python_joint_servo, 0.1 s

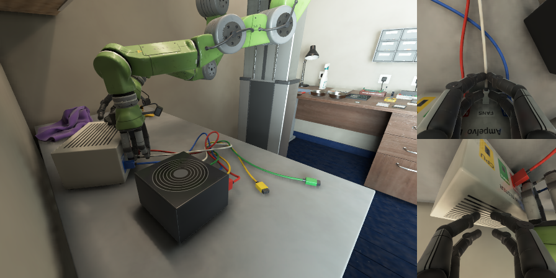R joints -10 -19 54 72 21 -72 -71, 627 -101 141, 71 13 -69, -19 98 -1, 17, tips 19 -18 147, 18 15 147, -18 17 147, -18 -17 146. L joints -20 36 33 15 32 -107 -70, 597 16 52, -6 6 -100, 57 82 2, 0, tips 19 6 147, 18 -7 148, -18 -11 145, -18 10 145. Torso joints 746. Base. Camera 789 521 325, -62 -67 -41, -73 69 -2
right.servo_j([-0.170, -0.324, 0.946, 1.255, 0.360, -1.263, -1.241])
right.gripper.move(0.017)
right.move_thumb(0.019, -0.018, 0.147)
right.move_index(0.018, 0.015, 0.147)
right.move_middle(-0.018, 0.017, 0.147)
right.move_ring(-0.018, -0.017, 0.146)
left.servo_j([-0.357, 0.625, 0.582, 0.261, 0.558, -1.876, -1.218])
left.gripper.move(0.000)
left.move_thumb(0.019, 0.006, 0.147)
left.move_index(0.018, -0.007, 0.148)
left.move_middle(-0.018, -0.011, 0.145)
left.move_ring(-0.018, 0.010, 0.145)
torso.move(0.746)
base.move(0.000, 0.000, 0.000)

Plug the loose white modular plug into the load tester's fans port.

right.servo_j([-0.169, -0.319, 0.936, 1.239, 0.365, -1.264, -1.242])
right.gripper.move(0.023)
right.move_thumb(0.020, -0.016, 0.147)
right.move_index(0.018, 0.023, 0.149)
right.move_ring(-0.018, -0.018, 0.147)
left.servo_j([-0.361, 0.677, 0.529, 0.254, 0.544, -1.853, -1.224])
left.move_thumb(0.019, -0.030, 0.122)
left.move_index(0.018, 0.039, 0.109)
left.move_middle(-0.018, 0.031, 0.114)
left.move_ring(-0.018, -0.032, 0.114)
torso.move(0.743)
